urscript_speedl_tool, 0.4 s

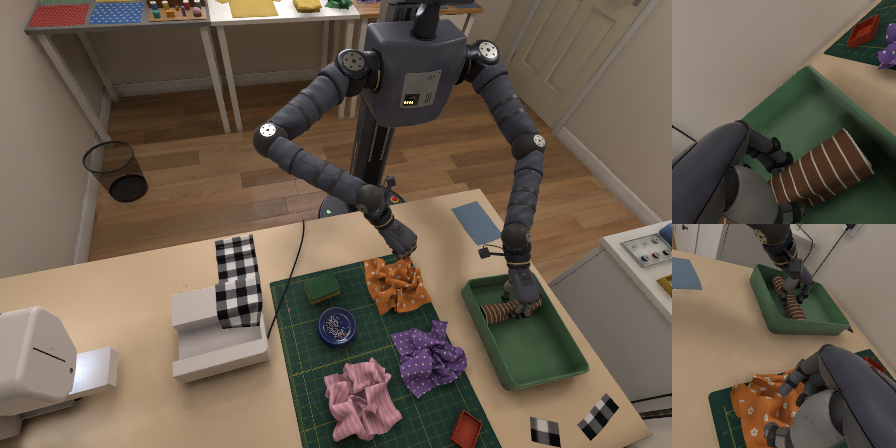R 249 814 509, 11 99 7, 86 -6 -50, 18, tips 15 23 124, 15 70 125, 7 43 74, -10 40 66, -22 40 60. L 580 891 361, 7 96 -26, -20 27 94, 23, tips 15 -22 125, 25 -60 126, 6 -60 126, -10 -41 59, -22 -41 53. Base. Camera 1677, 6 81 58, 100 -8 0

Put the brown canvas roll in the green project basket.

speedl(in_tool([0.000, 0.000, 0.000, 0.00, 0.00, 0.00]), a=5) # right
rq_move(207) # right
set_thumb([0.000, 0.000, 0.000]) # right
set_index([0.000, 0.000, 0.000]) # right
set_middle([0.000, 0.000, 0.000]) # right
set_ring([0.000, 0.000, 0.000]) # right
set_little([0.000, 0.000, 0.000]) # right
speedl(in_tool([0.001, 0.025, 0.005, -0.24, 0.01, 0.00]), a=5) # left
rq_move(232) # left
set_thumb([0.000, 0.000, 0.000]) # left
set_index([0.000, 0.000, 0.000]) # left
set_middle([0.000, 0.000, 0.000]) # left
set_ring([0.000, 0.000, 0.000]) # left
set_little([0.000, 0.000, 0.000]) # left
set_base([0.000, 0.000, 0.000])
